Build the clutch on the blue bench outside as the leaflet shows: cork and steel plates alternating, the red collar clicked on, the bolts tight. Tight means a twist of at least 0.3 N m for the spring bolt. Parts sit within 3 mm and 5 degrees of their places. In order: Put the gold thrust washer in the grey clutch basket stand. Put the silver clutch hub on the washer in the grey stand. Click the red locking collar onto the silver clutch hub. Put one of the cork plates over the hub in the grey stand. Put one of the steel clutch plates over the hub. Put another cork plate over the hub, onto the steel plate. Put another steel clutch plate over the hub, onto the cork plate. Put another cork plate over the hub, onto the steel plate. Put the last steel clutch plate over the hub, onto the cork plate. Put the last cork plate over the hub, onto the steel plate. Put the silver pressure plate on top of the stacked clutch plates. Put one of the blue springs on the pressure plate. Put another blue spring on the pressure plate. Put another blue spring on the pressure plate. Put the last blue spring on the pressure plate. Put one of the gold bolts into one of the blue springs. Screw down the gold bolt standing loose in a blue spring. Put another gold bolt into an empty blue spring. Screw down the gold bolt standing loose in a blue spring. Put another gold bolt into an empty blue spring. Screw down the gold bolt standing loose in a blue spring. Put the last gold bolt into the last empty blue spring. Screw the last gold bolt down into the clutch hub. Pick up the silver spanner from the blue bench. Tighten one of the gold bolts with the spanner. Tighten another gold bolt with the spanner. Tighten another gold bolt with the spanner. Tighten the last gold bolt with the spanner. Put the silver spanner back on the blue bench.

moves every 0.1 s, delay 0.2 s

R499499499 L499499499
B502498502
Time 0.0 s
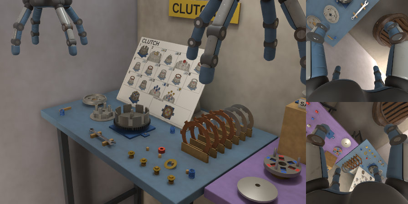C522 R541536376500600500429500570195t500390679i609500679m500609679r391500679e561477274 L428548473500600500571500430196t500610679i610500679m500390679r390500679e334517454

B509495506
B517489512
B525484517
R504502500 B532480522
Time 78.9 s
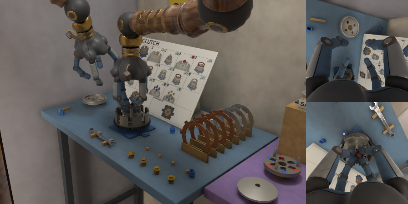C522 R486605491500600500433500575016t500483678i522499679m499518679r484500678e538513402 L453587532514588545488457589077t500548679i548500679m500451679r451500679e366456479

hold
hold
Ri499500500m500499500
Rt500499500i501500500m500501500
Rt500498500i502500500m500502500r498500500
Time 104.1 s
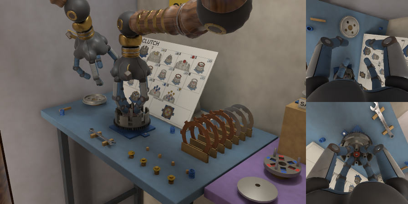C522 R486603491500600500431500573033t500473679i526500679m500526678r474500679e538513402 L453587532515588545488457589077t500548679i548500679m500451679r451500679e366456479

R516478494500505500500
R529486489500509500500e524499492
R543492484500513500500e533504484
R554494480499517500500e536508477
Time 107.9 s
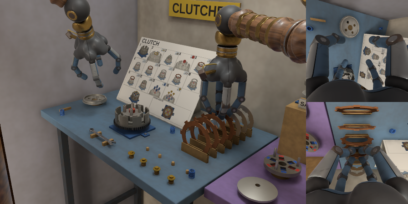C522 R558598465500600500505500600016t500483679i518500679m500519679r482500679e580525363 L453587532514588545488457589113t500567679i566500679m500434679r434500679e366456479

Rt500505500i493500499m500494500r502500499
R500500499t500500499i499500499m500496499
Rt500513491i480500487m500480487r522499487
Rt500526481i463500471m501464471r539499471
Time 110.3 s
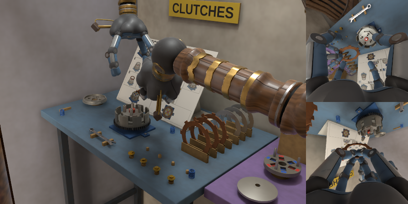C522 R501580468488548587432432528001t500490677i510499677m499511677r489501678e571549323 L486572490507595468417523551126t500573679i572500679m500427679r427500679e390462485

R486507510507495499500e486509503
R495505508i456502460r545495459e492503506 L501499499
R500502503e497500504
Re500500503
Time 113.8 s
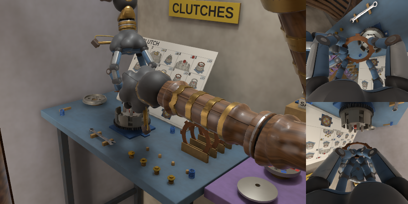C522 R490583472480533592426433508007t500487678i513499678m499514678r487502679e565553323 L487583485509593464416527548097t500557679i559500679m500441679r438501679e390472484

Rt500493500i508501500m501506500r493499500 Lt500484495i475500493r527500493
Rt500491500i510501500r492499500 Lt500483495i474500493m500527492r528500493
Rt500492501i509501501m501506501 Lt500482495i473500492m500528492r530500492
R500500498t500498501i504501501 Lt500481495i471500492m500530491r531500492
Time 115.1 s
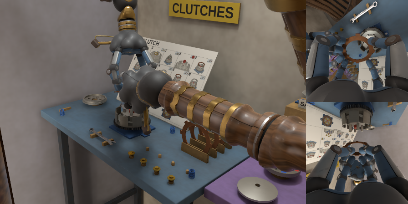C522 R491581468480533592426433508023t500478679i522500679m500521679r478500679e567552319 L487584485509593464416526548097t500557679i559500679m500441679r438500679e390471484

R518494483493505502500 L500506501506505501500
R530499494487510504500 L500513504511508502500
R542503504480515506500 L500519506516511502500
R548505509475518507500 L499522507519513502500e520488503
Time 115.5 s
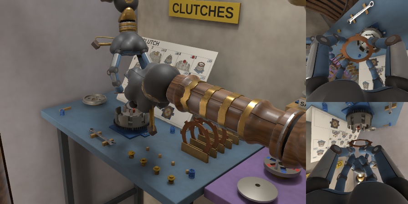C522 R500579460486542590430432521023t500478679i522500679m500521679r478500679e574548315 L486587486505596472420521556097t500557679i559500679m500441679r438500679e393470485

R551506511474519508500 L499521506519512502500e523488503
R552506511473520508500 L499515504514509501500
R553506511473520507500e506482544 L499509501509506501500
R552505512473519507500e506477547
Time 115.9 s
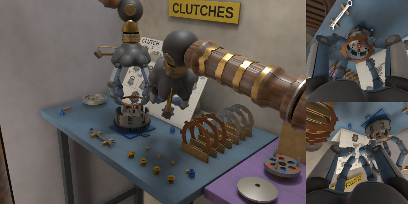C522 R523583464501572570450440563023t500478679i522500679m500521679r478500679e578543328 L486596490501600496431503572097t500557679i559500679m500441679r438500679e400466485

R553506513473520508500e505475550 L500500499
R553507513473520508500
R552506513474519507500
R547505511477517507500
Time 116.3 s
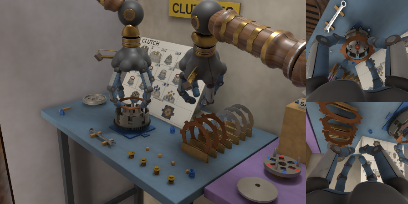C522 R546588468506594534479468593023t500478679i522500679m500521679r478500679e581533348 L486597491500600500432500574097t500557679i559500679m500441679r438500679e401465486

R540504509480515506500
R528502506486510503500
R516501503492506501500
R508501500497503500500
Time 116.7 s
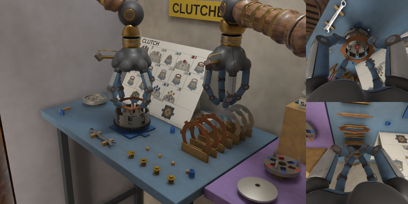C522 R563590472500600503502497600023t500478679i522500679m500522679r478500679e580522366 L486597491500600500432500574097t500557679i559500679m500441679r438500679e401465486

hold
hold
hold
R500503499500500500500t500499500i501500500m500501500r499500500 L500504499501501500500
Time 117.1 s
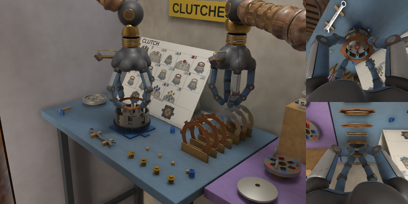C522 R565590472500600500505500600023t500478679i522500679m500522679r478500679e579521368 L486597491500600500432500574097t500557679i559500679m500441679r438500679e401465486

R499508500 L499508499
R499515500 L499510498
R499518499e495501504 L499511499
R500517498 L500511499
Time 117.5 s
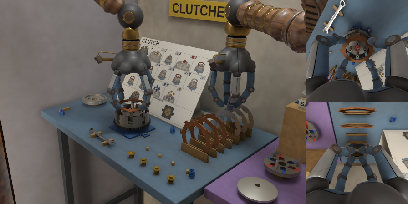C522 R565594472500600500505500600025t500478679i523500679m500522679r478500679e578522368 L486600491500600500433500574097t500557679i559500679m500441679r438500679e402467485

R500513498 L500509499
R499508498 L500508498
L500506498
L500503498
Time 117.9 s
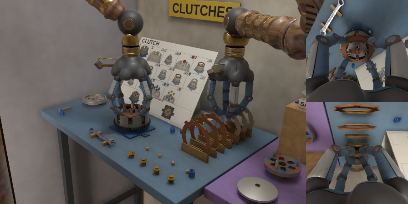C522 R565601472500600500505500600025t500477679i523500679m500522679r477500679e577523368 L486605491500600500433500574097t500557679i559500679m500441679r438500679e403471485

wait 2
Lt500481495i472500492m500529492r531500492
Lt500491498i484500496m500517496r518500496
Lt500502500i499500499m500502499r504500499
Lt500506500i505500500m500496500r498499500
Lt500507500i506499500m500495500r498499500
Lt500507500m500494500r497499500
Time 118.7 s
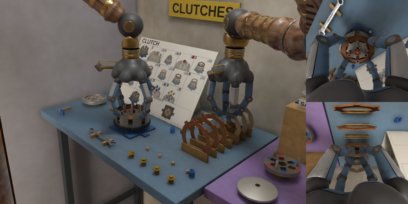C522 R565601472500600500505500600025t500477679i523500679m500522679r477500679e577523368 L486606491500600500433500574098t500558679i559501679m500441679r439501679e403472485

L500500499t500505500i502500500
Lm501498500r499500500
Lt500500501i499500500m501501500r501500500
Lt500494500i493500499m500508499r508500499
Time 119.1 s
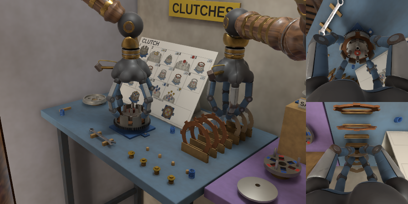C522 R565600472500600500505500600025t500477679i523500679m500522679r477500679e577523368 L486606491500600500433500574111t500566678i564500679m500435679r436500679e403472485

Lt500489499i485500498m500515498r515500498
Lt500488497i485500497m500516497r515500497
Lt500492498i491500498m501510498r508500498
Lt500500501i502500501m501499501r497500501
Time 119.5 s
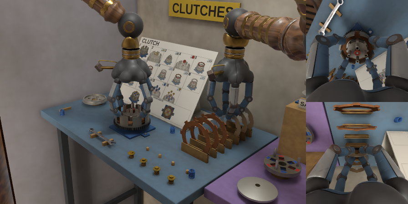C522 R565601472500600500505500600025t500477679i523500679m500522679r477500679e577523368 L486606491500600501433500574090t500557678i552500677m499447677r449500677e403472485

Lt500509503i513500503m500487503r487500503
Lt500512502i514500502m500485502r486500502
Lt500512501i511500501m500486501
Lt500508500m501491500
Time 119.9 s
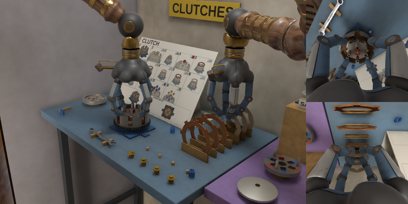C522 R565600472500600500505500600025t500477679i523500679m500522679r477500679e577523368 L486606491500600501433500574101t500561679i559500678m499441679r441500679e403472485

Rt500501500i499500500m500499500r501500500 Lt500502500i502500500m501496500
Rt500505500i495500500m500495500r505500500 Lt500497499m500501500
Lm500503500
Rt500505500i495500500m500495500r506500500 Lt500497500
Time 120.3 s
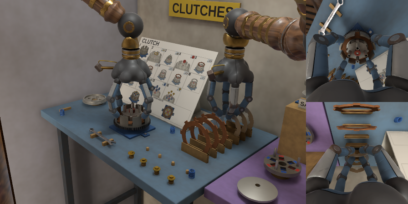C522 R565600472500600500505500600023t500479679i522500679m500521679r478500679e577523368 L486606491500600500433500574114t500567679i564500679m500434679r437500678e403472485

Rt500505500i495500500m500494500r506500500
Rt500505500i495500500m500495500r506500500
Rt500505500i494500499m500494499r506500499 Lt500499500
Rt500505500i494500499m500494499r507500499
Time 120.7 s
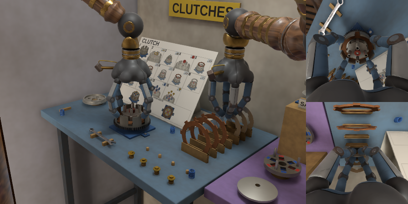C522 R565600472500600500505500600009t500486679i515500679m500514679r486500680e577523368 L486606491500600500433500574109t500564679i564500679m500436679r436500678e403472485

Rt500499500i494500500m500499499r501500499
Rt500509494i487500492m500486491r515499491 Lt500499500
Rt500523484i469500476m500467476r533499475
Rt500533474i457501459m501455460r546499459
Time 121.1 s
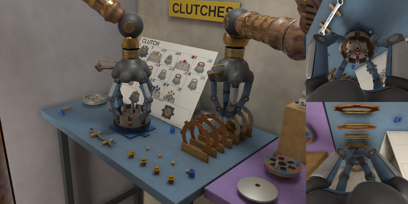C522 R565600472500600500505500600006t500487679i511499680m500513679r488501679e577523368 L486606491500600501433500574109t500564679i564500679m500436679r436500678e403472485

Rt500533474i456501459m500455459r546500458 Lt500499500
R500494498m500456460 L500494498
R500488498r545499459 L500488499
R500481499 L500479499
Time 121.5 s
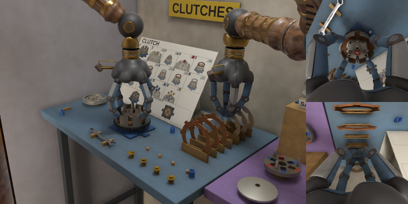C522 R565600472500600500505500600001t500490677i510499677m500510677r490501678e577523368 L486605491500600500433500574108t500563679i564500679m500436679r436500678e403471485

R498475499 L500471498
R490477497504497499500 L499462499495496500500t500501500e492482501
R480483496509493497500 L500457499488491499500e487486500
R467490494516488495500 L500454500483487498500e483494499
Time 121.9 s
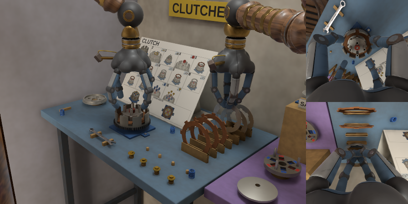C522 R564591472501600503503497600001t500490677i510499677m500510677r490501678e579522366 L486594491500600498431502573108t500563679i564500679m500436679r436500678e399464486

R455494493521484494500 L500456499481485498500e482501498
R447495492524482493500e499527462 L500464499483487498500e489504499
R444495492527481492500e496528460 L500476499488492499500
R444496492528480492500e493528459 L501487499493496500500
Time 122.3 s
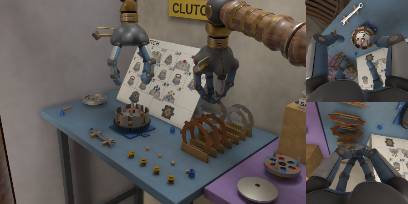C522 R546587471507594532480470593001t500490677i510499677m500510677r490501678e580531352 L486575490505597474419519555108t500564679i564500679m500436679r436500678e391461485

R444495492527480493500e491524461 L501494499
R444496492527480493500e490522463
R444496492528480492500e490519465
R445496493528480492500e489517469
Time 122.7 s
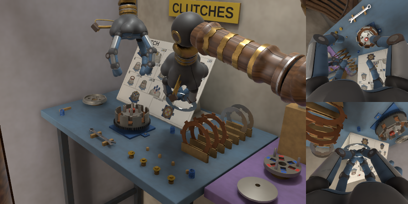C522 R517584470501569572447439558001t500490677i510499677m500510677r490501678e576542335 L486572490506595469417522551108t500564679i564500679m500436679r436500678e390461485

R446496493527480492500e486517472
R453499496523482493500
R463501501518486495500
R477503506512491497500
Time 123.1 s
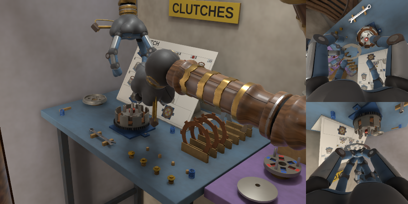C522 R497581469486542590429433521001t500490677i510499677m500510677r490501678e570550323 L486572490506595469417522551108t500564679i564500679m500436679r436500678e390462485

R489505509506496499500
R497505508
hold
hold
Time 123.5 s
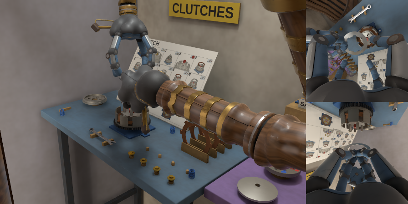C522 R489582473480532592426433507001t500490677i510499677m500510677r490501678e564553323 L486572490506595469417522551108t500564679i564500679m500436679r436500678e390462485

hold
L500500498t500501500m500499500r499500500
L500504497498499499500t500502500i502500500m500498500r498500500
L500509495496498498500
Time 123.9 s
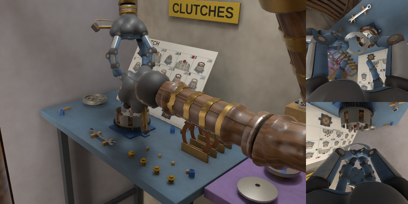C522 R489583473480533592426433508001t500490677i510499677m500510677r490501678e564553323 L486572490506595469417522551108t500564679i564500679m500436679r436500678e390462485

L499511494496498498500
Rt500531476m500456461r545498459 L499512494496499498500
L500514493
L501515492
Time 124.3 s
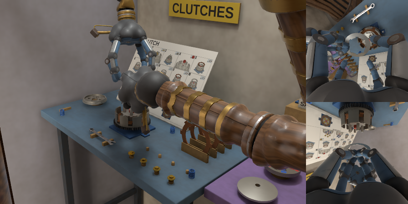C522 R489583473480533592426433508001t500490677i510499677m500510677r490501678e564553323 L486577488510592463417528548111t500565679i565500678m500435679r435500678e389468484

L502513492
L502511494e506506500
L501506496
hold
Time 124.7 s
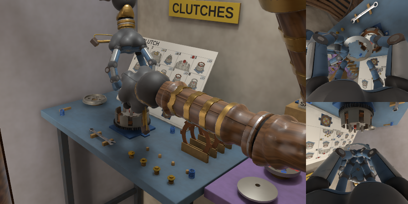C522 R489583473480533592426433508001t500490677i510499677m500510677r490501678e564553323 L486584485510592462417528547112t500565679i566500678m500435679r435500678e390472484

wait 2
Lt500494500i495500500m500505500r505500500
Lt500489500i489500500m500511500r511500500
Lt500488500i488500500m500512500r512500500
Lt500488500i488500500m500512500r511500500
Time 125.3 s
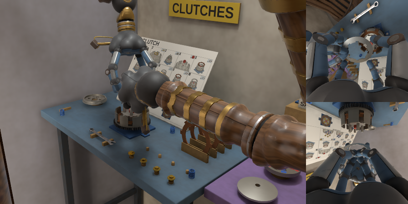C522 R489583473480533592426433508001t500490677i510499677m500510677r490501678e564553323 L486584485510592462417528547106t500562679i563500679m500437679r437500678e390472484

Lt500499500i498500500m500502500r502500500
Lt500493498i490500498m500510498r511500498
Lt500487495i480499493m500521493r522499493
Lt500481493i471499489m500529489r530499489
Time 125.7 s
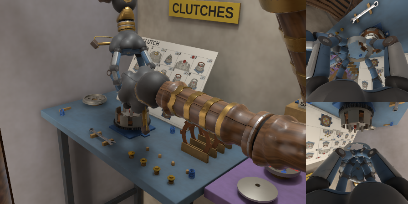C522 R489583473480533592426433508001t500490677i510499677m500510677r490501678e564553323 L486584485510592462417528547084t500550678i553501679m500447679r446501679e390472484

R501499499 Li472499490
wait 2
Rt500517489i475501482m500475483r526498482
Rt500501500i499500500m500499500r501500500
Rt500499500i501500500m500501500r499500500
Rt500499499i501500499m500501499r499500499
Rt500499499i501500499m500501499r499499499 L500499497500500500500
Rt500498499i501500499m500501499r499500499
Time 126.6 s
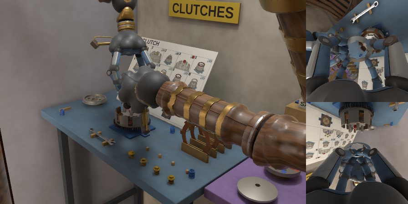C522 R490583473480533592426433508006t500487678i512499678m500513678r487501679e564553323 L486584485510592462417528547084t500550678i553501678m500447679r446501679e390472484

Rt500492500i508501500m500507500r492499500
Rt500490500i510501500r491499500
Rt500493501i509501501m500506501r493499501
Rt500498501i504500501
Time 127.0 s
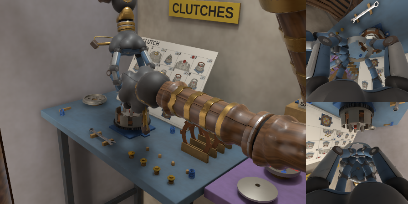C522 R490583473480533592426433508018t500480678i518500677m500518678r482500678e564553323 L486584485510592462416528547084t500550678i553501679m500447679r446501679e390472484

Rt500501501m500502501
Ri499500501
hold
L500499499
hold
R501498495
R502496490
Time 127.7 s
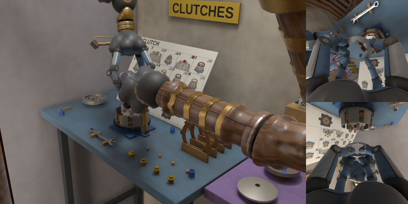C522 R489583473480533592426433508023t500478679i522500679m500521679r479500679e564553323 L486584485510592462417528547084t500550678i553501679m500447679r446501679e390472484

R504493482
R507490474
R512490472497502501500 L501500499502501500500
R519493478492506503500 L501503500504503501500
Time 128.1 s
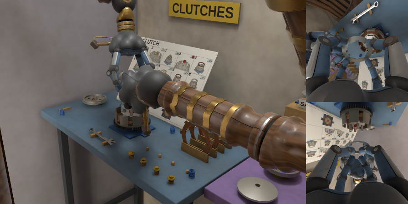C522 R491580466480533592426433508023t500478679i522500679m500521679r479500679e568552317 L486584485510592462417528547084t500550678i553501679m500447679r446501679e390472484

R529498487484511505500 L500509502509506501500
R538502495477517507500 L500516505515509502500
R543504499472520508500 L499521506519511503500
R545505500471521508500 L500522506520513503500e523487503
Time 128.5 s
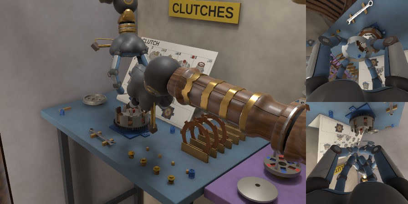C522 R503580459492551586435432534023t500478679i522500679m500521679r479500679e574547318 L486589487506596474421520557084t500550678i553501679m500447679r446501679e393470485

R545505501471521508500 L500518504517511502500e523488503
R545505502470521508500e496494542 L500511502512507501500e516493501
R545505502470521508500e497487546 L499505501507504501500e508499500
R546504503470522508500e500481548
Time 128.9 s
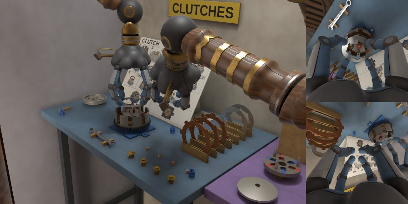C522 R524584459505582557461449577023t500478679i522500679m500521679r479500679e574545332 L486597490501600497430502572084t500550678i553501679m500447679r446501679e401466486

R545505502471521508500e502479548
R543504503473520508500e503476546
R536503502478517507500e502477539
R524502501485511504500
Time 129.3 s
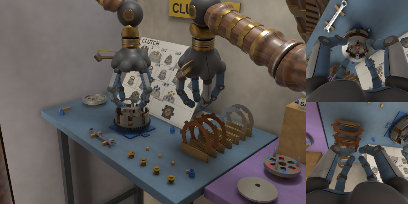C522 R543587459504599516493484599023t500478679i522500679m500521679r479500679e575537350 L486597491500600500432500573084t500550678i553501679m500447679r446501679e401465486

R513500499492506502500
hold
R501499498499501500500
hold
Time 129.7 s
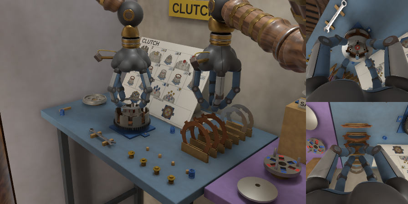C522 R550588458499600501505500600023t500478679i522500679m500521679r479500679e575532357 L486597491500600500432500573084t500550678i553501679m500447679r446501679e401465486

hold
R500505500501500499500t500499500i501500500m500501500r499500500 L501504500500501500500
R500510500 L501508500
R500515500500500499500r499500500 L500510499
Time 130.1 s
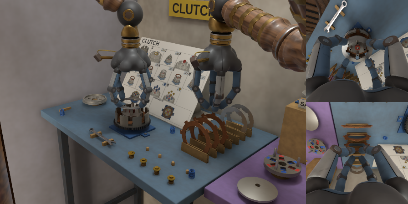C522 R550589459500600500505500600024t500478679i522500679m500522679r478500679e575532358 L486598491500600500432500573084t500550678i553501679m500447679r446501679e401466485

R500518499 L499510499
R499517499 L500510499
R500513498 L500509499
R500507498 L500508499
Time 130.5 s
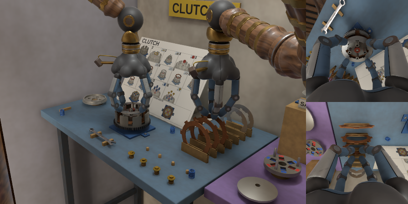C522 R550596459501600500505500600025t500477679i522500679m500522679r478500679e573535357 L486603491500600500432501573084t500550678i553501679m500447679r446501679e402470485

L500506499e508504500
R500500499 L500503498e507503500
hold
R500499499
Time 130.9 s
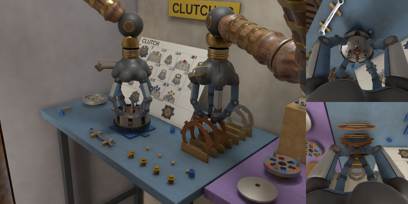C522 R550598459501600500505500600025t500477679i522500679m500522679r478500679e572536357 L486606491500600500432500574084t500550678i553501679m501447679r446500679e403471485

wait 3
Lt500484495i474499491m499526491r527500491
Lt500493498i486499496m499515496r516500496
Lt500503500i499499499m499501499r502500499
Lt500506501i504499500m500496500r498500500
Lt500507501r497499500
Li505499501m500495501
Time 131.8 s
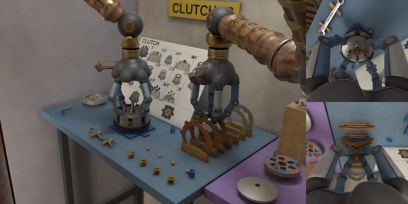C522 R550598459501600500505500600025t500477679i522500679m500522679r478500679e572535357 L486606491500600500432500574087t500553678i553501678m500446678r446500678e403471485

Lt500505501r497500501
Lt500504501i504498501
Lt500504501m500498500
hold
L500500499t500502500
